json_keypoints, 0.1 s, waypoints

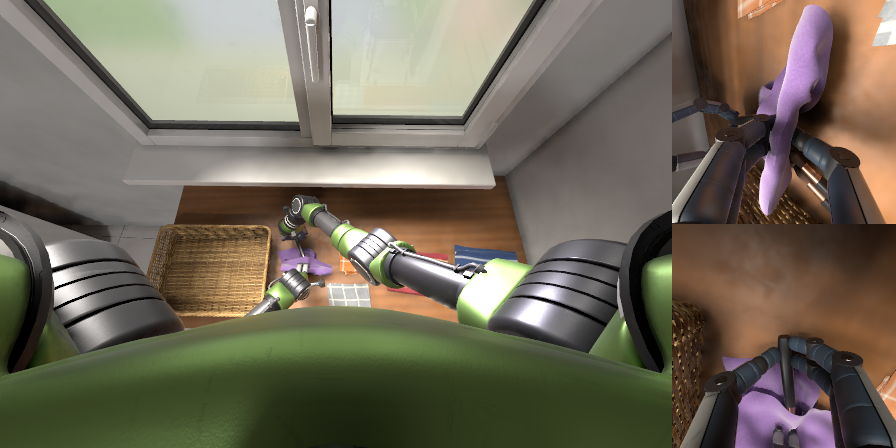R 410 166 42, -1 0 -100, 40 -92 0, 8, tips 0 -12 145, 12 13 147, -12 14 147. L 276 122 46, 64 0 -77, -77 0 -64, 0, tips 0 6 143, 12 -5 146, -12 -5 146. Base. Head 0 69. Camera 88 2 1016, 36 0 -93, 0 -100 0
{"right": {"points": [410.8, 165.6, 162.1, 404.2, 178.5, 42.2, 415.4, 152.7, 42.1], "thumb": [0.0, -11.7, 145.2], "index": [11.5, 13.3, 146.7], "middle": [-11.5, 13.9, 146.9]}, "left": {"points": [199.4, 122.4, 138.4, 268.7, 122.2, 39.9, 284.0, 122.1, 52.7], "thumb": [0.0, 6.4, 143.0], "index": [11.5, -4.6, 145.8], "middle": [-11.5, -5.4, 146.2]}, "base": [0.0, 0.0, 0.000], "head": [-0.001, 1.200]}

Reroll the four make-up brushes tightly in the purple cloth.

{"right": {"points": [411.8, 165.4, 162.2, 405.9, 174.6, 42.3, 414.0, 156.3, 42.1], "thumb": [0.0, 4.9, 137.4], "index": [11.5, 0.3, 141.2], "middle": [-11.5, 0.4, 141.3]}, "left": {"points": [196.4, 119.5, 139.2, 264.4, 119.6, 39.8, 279.9, 119.6, 52.5], "thumb": [0.0, -5.6, 137.0], "index": [11.5, 6.9, 140.4], "middle": [-11.5, 6.5, 140.2]}, "base": [0.1, -0.1, 0.000], "head": [-0.010, 1.196]}
